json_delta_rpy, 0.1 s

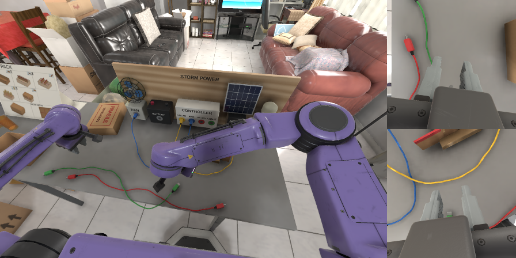R 372 54 114, 38 -18 -91, -42 -91 1, 32. L 405 527 115, 7 41 -91, 99 -14 1, 32. Base. Camera 127 9 617, 65 7 -76, 11 -99 0

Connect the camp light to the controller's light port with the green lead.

{"right": {"position": {"x": -11.4, "y": 10.2, "z": -2.0}, "rotation": {"roll": 0.2, "pitch": 0.0, "yaw": -1.1}}, "left": {"position": {"x": -10.4, "y": 18.9, "z": -0.6}, "rotation": {"roll": 0.0, "pitch": 0.0, "yaw": 4.2}}}
